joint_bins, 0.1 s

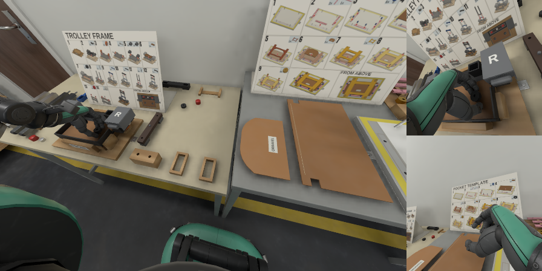R joints 3 40 40 117 108 -63 4, 470 -324 988, 26 84 -48, 90 -2 44, 17, tips 15 24 124, 15 69 126, 7 43 74, -10 40 66, -21 39 60. L joints -33 51 56 127 56 -72 23, 388 496 826, -1 -1 -100, -94 -34 1, 26, tips 16 -28 124, 24 -70 125, 6 -68 125, -10 -43 56, -22 -42 51. Torso joints 158. Base. Head 14 40. Camera 183 21 1188, 57 19 -80, 24 -97 -6

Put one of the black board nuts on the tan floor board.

128 128 128 128 128 128 128 45 128 128 128 128 128 128 128 128 128 128 128 128 128 128 128 135 140 114 130 110 103 179 57 128 127 128 128 129 128 128 130 128 128 129 132 128 129 132 128 128 128 128 128 128
